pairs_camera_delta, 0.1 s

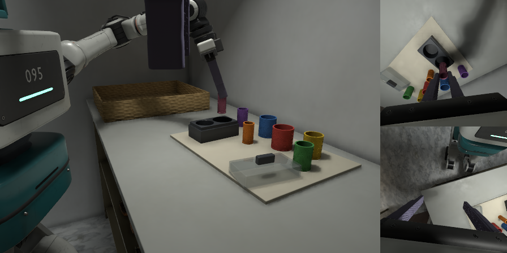R -15 -74 253, 1 95 32, 2 -32 95, 128. L 102 -106 848, 35 90 27, 7 -31 95, 27. Base. Camera 1094, -1 -95 -31

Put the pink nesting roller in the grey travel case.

L: position x=+1 y=+1 z=+0 grip=-5 | base forward=+0 left=+0 turn_left=+0.0
